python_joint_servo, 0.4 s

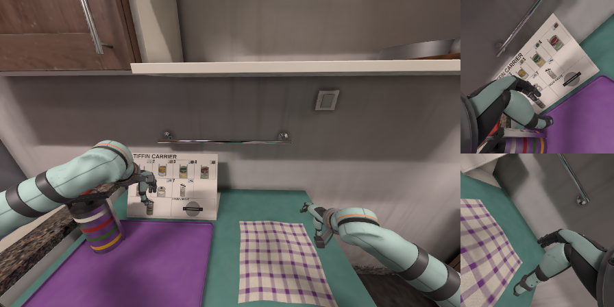R joints 39 58 -26 117 56 -84 63, 555 -254 129, 25 -7 -97, 96 18 23, 81, tips 13 -10 103, 18 89 104, 3 90 105. L joints 67 72 -36 111 96 -107 91, 543 279 246, 0 0 -100, -99 -14 0, 44, tips 13 -11 104, 17 -68 105, 4 -68 105. Torso joints 222. Base. Camera 170 4 578, 90 4 -43, 4 -100 -1
right.servo_j([0.688, 1.012, -0.460, 2.043, 0.985, -1.462, 1.107])
right.gripper.move(0.081)
right.move_thumb(0.013, -0.010, 0.103)
right.move_index(0.018, 0.089, 0.104)
right.move_middle(0.003, 0.090, 0.105)
left.servo_j([1.162, 1.253, -0.627, 1.944, 1.671, -1.876, 1.590])
left.gripper.move(0.044)
left.move_thumb(0.013, -0.011, 0.104)
left.move_index(0.017, -0.068, 0.105)
left.move_middle(0.004, -0.068, 0.105)
torso.move(0.222)
base.move(0.000, 0.000, 0.000)

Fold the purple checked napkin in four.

right.servo_j([0.615, 1.022, -0.395, 2.048, 1.212, -1.678, 1.312])
left.servo_j([1.165, 1.253, -0.627, 1.943, 1.673, -1.878, 1.590])
